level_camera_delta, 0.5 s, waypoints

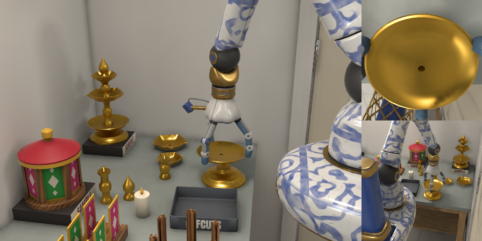R 100 468 996, -1 100 1, 65 0 76, 122, tips 0 -70 147, 60 34 147, -60 34 147. Base. Camera 555, -1 36 93, 100 2 0

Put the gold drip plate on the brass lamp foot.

R502512500500500500485t500506502i489494502m511494502 B500500500
